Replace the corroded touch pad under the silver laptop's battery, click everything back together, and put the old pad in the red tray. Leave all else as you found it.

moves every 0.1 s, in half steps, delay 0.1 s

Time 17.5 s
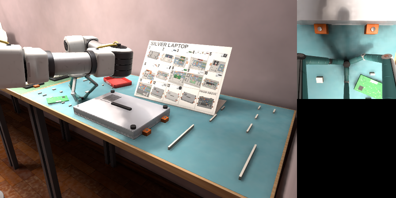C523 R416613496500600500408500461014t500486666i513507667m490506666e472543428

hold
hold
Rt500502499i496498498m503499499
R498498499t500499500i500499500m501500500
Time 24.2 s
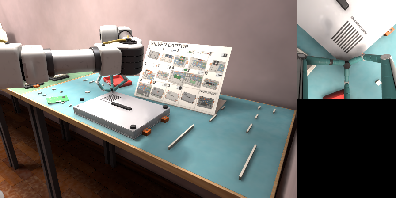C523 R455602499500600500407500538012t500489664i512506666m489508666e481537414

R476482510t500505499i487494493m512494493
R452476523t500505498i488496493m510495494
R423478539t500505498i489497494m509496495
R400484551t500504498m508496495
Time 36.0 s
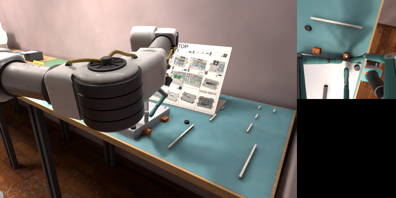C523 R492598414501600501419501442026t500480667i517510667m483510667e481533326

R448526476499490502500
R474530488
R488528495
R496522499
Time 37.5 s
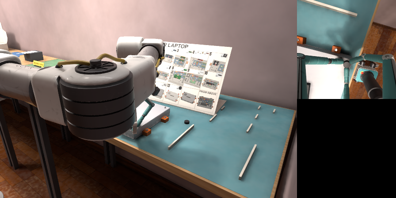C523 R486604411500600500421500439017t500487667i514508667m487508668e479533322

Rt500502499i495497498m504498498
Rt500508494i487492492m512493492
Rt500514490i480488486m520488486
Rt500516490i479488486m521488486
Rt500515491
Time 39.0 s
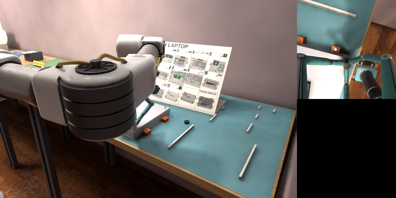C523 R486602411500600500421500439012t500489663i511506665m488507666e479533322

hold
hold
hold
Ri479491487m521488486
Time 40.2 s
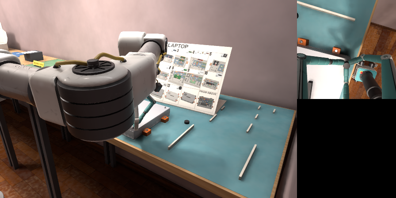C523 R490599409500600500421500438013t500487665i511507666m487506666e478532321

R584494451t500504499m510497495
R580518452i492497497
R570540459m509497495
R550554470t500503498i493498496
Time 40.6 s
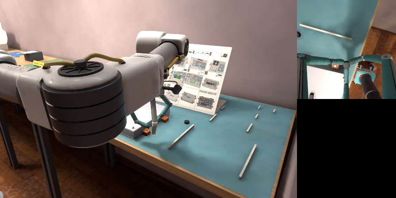C523 R504602401499600500421499439014t500487666i511507667m488507666e475532316

R532558479
R515550488m509497496
R505540495
R499524498i493497497m508498496
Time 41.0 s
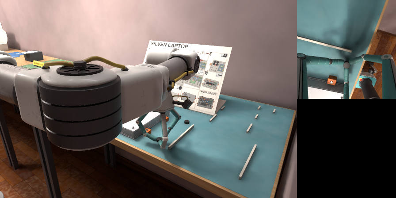C523 R508611398499600500421499439014t500487666i512507666m488507666e475532316

R498514501t500503499
hold
hold
hold
Rt500501499i496499498m504498498
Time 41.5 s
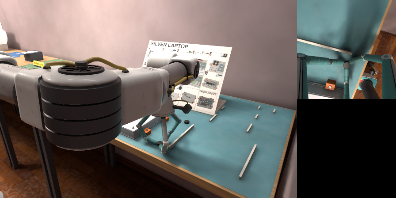C523 R509613398500600500421500439014t500487666i512507667m488507666e475532316

R498498499t500499500i499500500m501500500
Ri501500500m499500500
R499496498t500498500i501501500m499501500
Rt500498500i502501500m499501500
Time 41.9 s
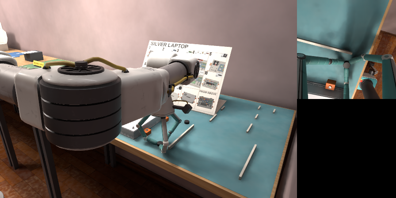C523 R509613398500600500421500439017t500486666i513508667m486507667e475532316

R498494499t500497500i502502500m498502500
R496490499t500494501i507504500m494504500
R494480502t500494501i506503500
R492458508i504502500
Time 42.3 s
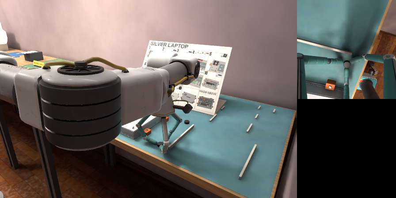C523 R509612398500600500421500439027t500481666i518511667m482510667e475532315

R486436516t500498501
R476424533500498500500
R463426549500496500500
R448446571500492500500
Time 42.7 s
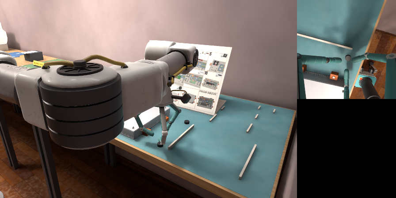C523 R506602401500600500421500438033t500477667i520512667m480512667e477532318

R435466590500488500500
R426484602500484500500e543506578
R423492607500484500500e542502588
R421496610500482500500e540500597
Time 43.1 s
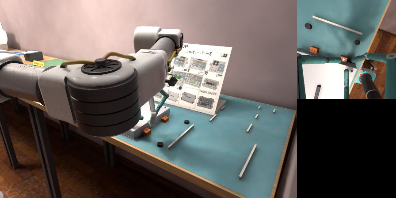C523 R496597417500600500426500433033t500477668i520512667m480512667e484533331

R419498610500482500500
R419498610500482500500
R421498608500484500500
R424502603500486500500
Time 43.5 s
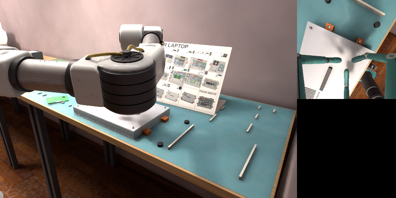C523 R482597436500600500434500425033t500477668i520512667m480512667e490534351

R429510593500488500500
R445520574502492499500e507506575
R460526552
R478528526502498499500
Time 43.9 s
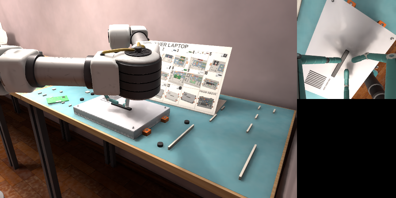C523 R471599452500600499439500421033t500477668i520512667m480512667e492535367

R488528511
R496522501
R498514499
R498506499
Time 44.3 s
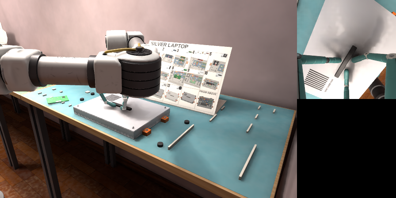C523 R470604454500600500439500420033t500478667i520512667m480512667e492536368

Rt500499501
hold
Ri500500501m500500501
Rt500498502
Rt500501502i498499501m502499501
Rt500504501i496498500m504498500
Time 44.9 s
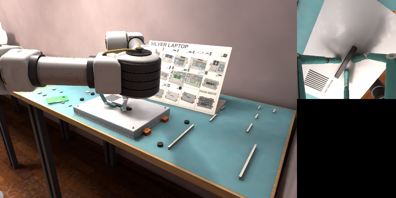C523 R470604454501600501439501420032t500478667i520511667m480512667e492537368

hold
R496504499t500504501i496497500m504497500
Rt500504501i496498500m504497500
Rt500504501i496498500m504498500
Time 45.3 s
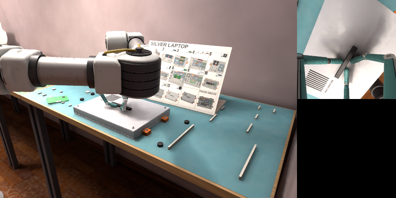C523 R470604454501600501439501420021t500483666i515508667m485509667e492537368

R497502497t500498501i500500501m504498500
Ri501500500m504497500
Rm504497500
Rt500501500i498499499m501499499
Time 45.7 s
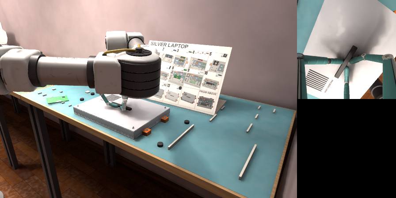C523 R469604454500600500439501420018t500483666i514508667m489507667e492537368

Rt500505498i493496497m504497497
Rt500510495i489493494m508494494
Rt500510495i490493494m510493494
Rt500510496m508492495
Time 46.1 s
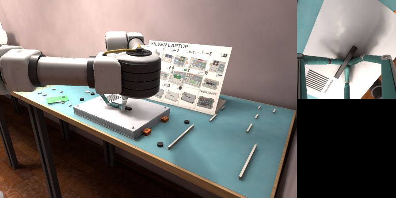C523 R470604454500600500439500420011t500484665i507507665m493507665e492537368

R498500499i496493497
Rm504492497
Ri497492497m503491497
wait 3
R498498499
R498494499i498491497m502490497
R498488499
R498480501
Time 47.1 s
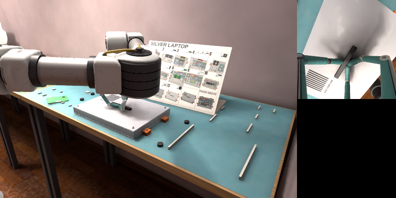C523 R470604454500600500439500420009t500483666i506506665m494506666e492537368

R498470501
R496466501
R498464499i494494495m506494494
R503462497
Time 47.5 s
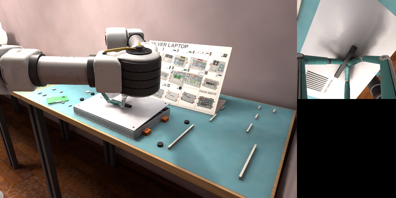C523 R469600454500600500439500420009t500484666i507506666m494506666e492535368

R512462491
R532466473
R554472455
R578482436
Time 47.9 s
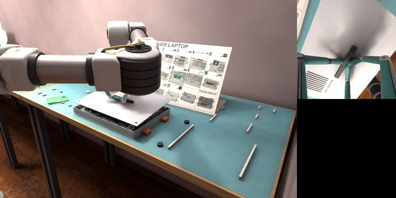C523 R475594450500600500440500420009t500484666i506507665m495507666e492534364

R594488426
R600494418
R604494417
R604496417
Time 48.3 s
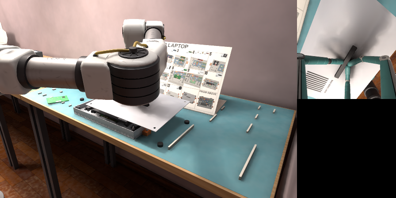C523 R492593437500600500440500420009t500484666i506507665m495507666e489533349

R604496417
R602496417
R602496417
R602494417
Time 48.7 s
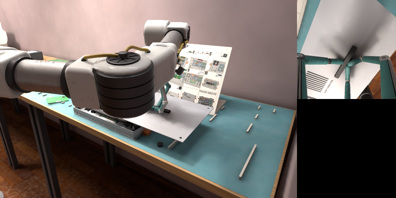C523 R511593423500600500440500420009t500484666i506507665m495507666e486533337

R605496419
R605496419
R604496417
R601498420
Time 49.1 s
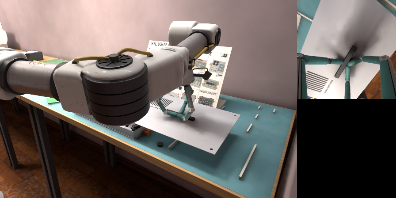C523 R529594408500600500440500420009t500484666i506507665m495507666e484533332

R597502421
R585520430
R570538442
R548556461
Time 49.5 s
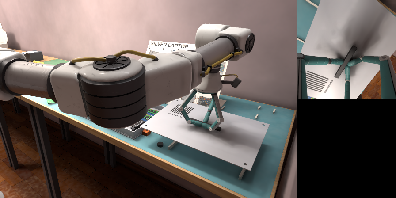C523 R545597396500600500439500420009t500484666i506507665m495507666e484533331

R530562473
R515554486
R506542492
R499526498
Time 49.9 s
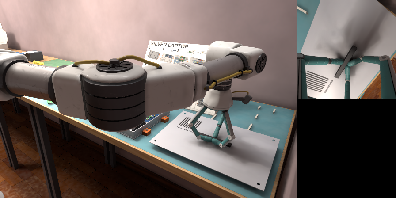C523 R550608392500600500440500420009t500484666i506507665m495507666e484535331

R498514501
hold
hold
hold
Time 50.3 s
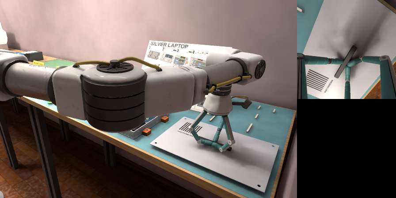C523 R550609392500600500439500420009t500484666i505507664m495507665e484535331

Rt500505497i498497498m502496498
R496498499t500500501i499500500m501500500
Rt500499500i501500500m499500500
R496496499t500498500i502501500m498501500
R498494499t500497500i502501500m498501500
R496490499t500497500i503501500m497501500
R491474504t500495500i508503501m491503501
R480458511t500497501i508502502m491503502
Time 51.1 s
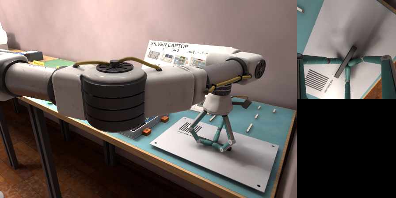C523 R550609392500600500439500420016t500480667i509508665m492508665e483535331

R463444526t500500501i507502502m492502502
R444440539t500502501
R424454557i502500501
R407470570
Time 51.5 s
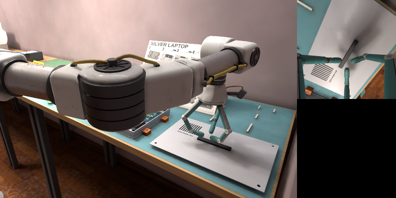C523 R544600397501600500439500420027t500479668i516511667m483511667e483534330

R397486579
R391494582
R389496583
R389496583
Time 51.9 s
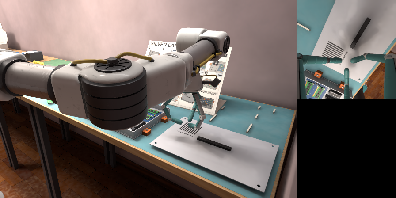C523 R527598411501600500439501420027t500479668i517510667m483511667e484534333

R389498583
R389498583e516508545
R389498583e518504553
R391496582
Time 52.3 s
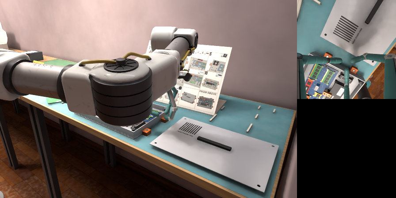C523 R508598425501600500439500420027t500479668i517510667m483511667e487535340

R391498582
R391498582
R396506577
R406516568
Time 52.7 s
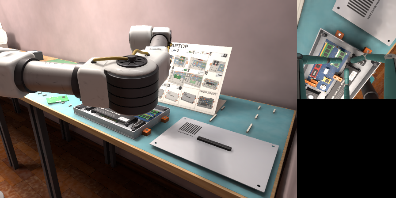C523 R489598440501600500439500420027t500479668i517510667m483511667e490537354

R429528552
R450534536
R472534518
R486530508
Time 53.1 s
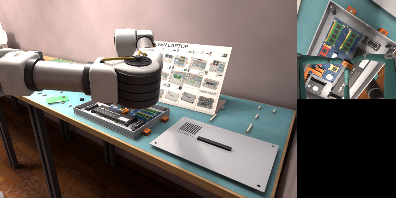C523 R478603449501600500439500420027t500479668i517510667m483511667e491540362

R494522502
R498516499
hold
hold
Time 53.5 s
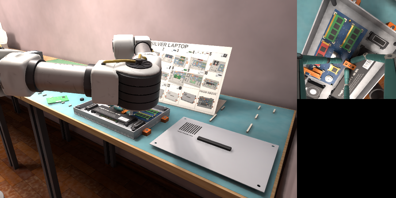C523 R477607449500600500439500420027t500479668i517510666m483511666e491541362

R500504500m499500502
Ri501500502
hold
Rt500503500i499499502m501499502
Rt500509500i494496501m506496501
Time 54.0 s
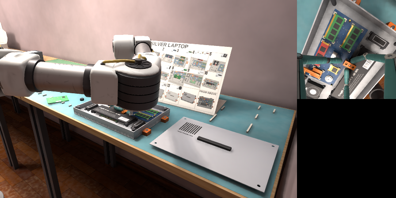C523 R477607449500600500439500420027t500480668i517510666m483510666e491541362

Rt500505500i498499501m502498501
Rt500504498i495497499m504497499
Rt500506495i491495496m508495496
Rt500511492i485491492m514492492
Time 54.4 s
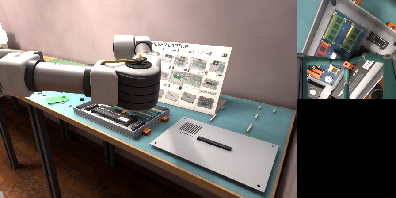C523 R477607449500600500439500420015t500487666i513508665m488507665e491541362

hold
R496496499
R498492499t500508496m512494494
R498488501
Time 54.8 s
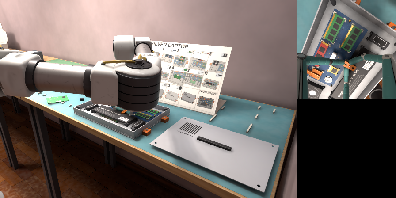C523 R477607449500600500439500420013t500488664i512507665m488506665e491541362

R496484501
R496480501m513494493
R496476501
R496474499
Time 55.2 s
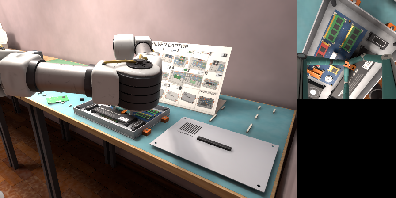C523 R477606449500600500440500420011t500491663i512506666m489505666e491541362

R496480499
R498492499t500505497i490496495m509496495
Rt500503498i492498496m507498496
hold
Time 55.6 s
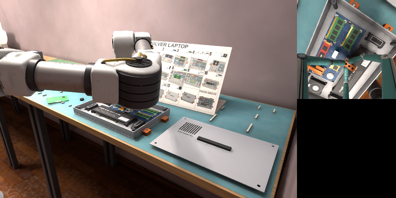C523 R477603449500600500439500420011t500490664i512506666m488505666e491540362

hold
Ri493497497m507498497
R498496499t500502498i493498497m506499497
R504488491i494498498m506499498
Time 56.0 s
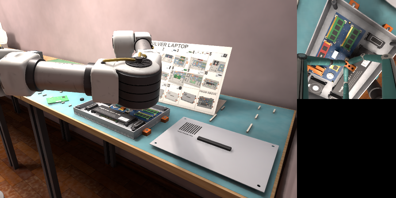C523 R477603449500600500439500420011t500490663i512506666m488505666e491540362

R514478482m505499498
R535470460t500502499i495498498
R554468438m505499498
R575476416i495499497
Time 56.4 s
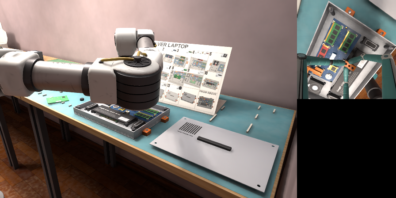C523 R482599443500600500439500420012t500490663i512506666m488505666e491538356

R586486403m505500498
R590494396
R592496395i495498498
R592496395m504499498
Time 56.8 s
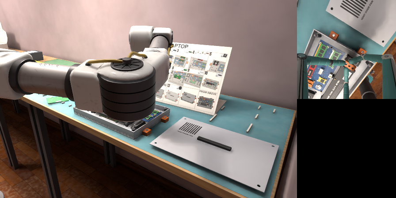C523 R498598426500600500439500420012t500490663i513507666m488506666e486536338

R592498395
R589504398
R583514406i495499498
R569530424
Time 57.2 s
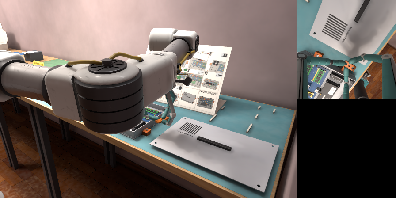C523 R514599409500600500440500420012t500490663i513507666m488506666e481533326

R551544443
R530546465
R514540482
R502526493
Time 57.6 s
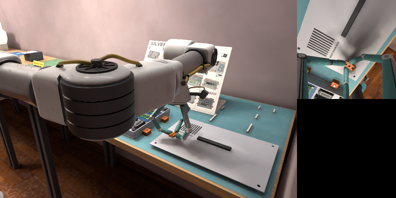C523 R521607401500600500440500420012t500490663i513507666m488506666e479533322

R498516499
R498506499
hold
Rt500502498
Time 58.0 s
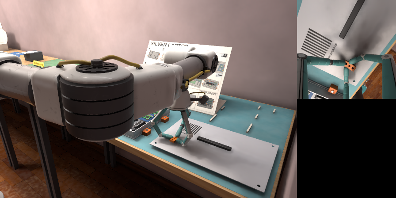C523 R522609400500600500439500420012t500490663i512507666m488506666e479533322

Rm504499499
hold
Rt500501499i496499499m503500499
R496496501t500501500i499499500m501500499
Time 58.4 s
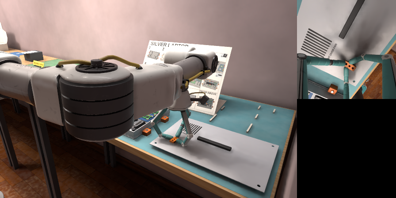C523 R522609400500600500439500420012t500490662i512507667m488506667e479533322

R496494501t500499501i501500500m500500499
Rt500498500m499500499
Ri501501499m499501500
Rt500497500i502502499m498502500
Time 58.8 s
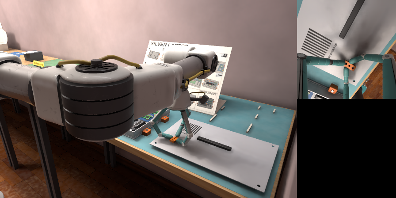C523 R522609401500600500439500420015t500489662i514507667m486507666e479533322

R498494501t500494501i505503500m495504500
R498484499t500488503i508505501m492505501
R498474499t500489504m493504501
R498468499t500492503
